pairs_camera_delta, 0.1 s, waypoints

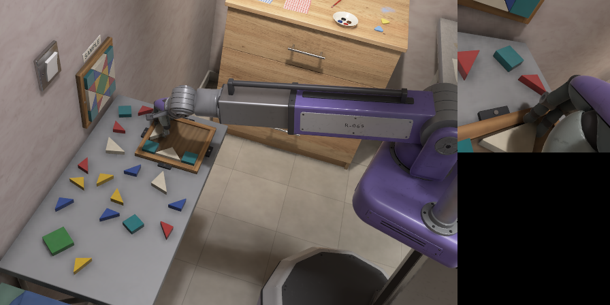R -203 -77 1462, -15 67 73, -38 -72 58, 35, tips 15 20 122, 25 73 123, 6 67 123, -8 29 64, -17 31 57. Base. Camera 1071, 12 -67 -73

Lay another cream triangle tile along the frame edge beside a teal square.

position x=-4 y=+2 z=+1 rotation rx=-0.7 ry=+0.2 rz=-0.2 grip=-15 thumb thumb_x=+1 thumb_y=+13 thumb_z=-3 index index_x=-2 index_y=-10 index_z=-1 middle middle_x=+1 middle_y=-2 middle_z=-1 ring ring_x=+0 ring_y=+0 ring_z=-1 little little_x=+0 little_y=+0 little_z=+1 | base forward=+0 left=+0 turn_left=+0.0
